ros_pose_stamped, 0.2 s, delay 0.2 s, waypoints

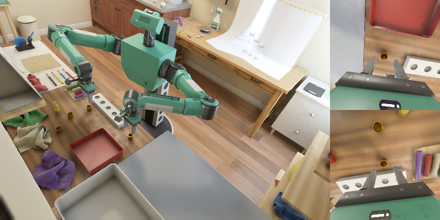R 514 -73 898, 0 -1 -100, -17 -98 1, 52. L 523 271 891, 0 -1 -100, -17 -99 1, 52. Base. Camera 1084 755 1727, -66 -34 -67, -57 81 14
right_pose: {position: {x: 0.5139, y: -0.0725, z: 0.8977}, orientation: {x: 0.996, y: -0.087, z: -0.001, w: 0.004}}
right_gripper: {position: 0.0521}
left_pose: {position: {x: 0.5230, y: 0.2708, z: 0.8905}, orientation: {x: 0.996, y: -0.084, z: 0.002, w: 0.004}}
left_gripper: {position: 0.0522}
base: {forward: 0.0000, left: 0.0000, turn_left: 0.000}

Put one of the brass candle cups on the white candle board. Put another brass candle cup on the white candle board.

right_pose: {position: {x: 0.5142, y: -0.0724, z: 0.8758}, orientation: {x: 0.996, y: -0.086, z: 0.000, w: 0.003}}
left_pose: {position: {x: 0.5233, y: 0.2702, z: 0.8744}, orientation: {x: 0.996, y: -0.085, z: 0.002, w: 0.003}}
